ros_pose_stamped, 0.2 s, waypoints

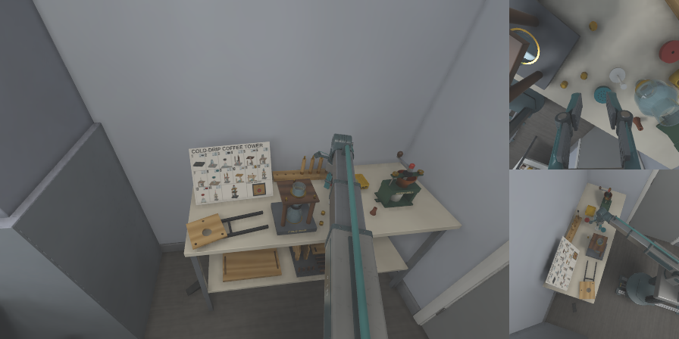R 782 -283 181, -1 0 -100, 65 -76 -1, 34. Camera 40 160 921, 76 -9 -64, -11 -99 0
pose: {position: {x: 0.7820, y: -0.2833, z: 0.1814}, orientation: {x: -0.939, y: -0.344, z: 0.002, w: 0.002}}
gripper: {position: 0.0342}

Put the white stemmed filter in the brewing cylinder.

pose: {position: {x: 0.7998, y: -0.3216, z: 0.1334}, orientation: {x: -0.939, y: -0.344, z: 0.002, w: 0.000}}
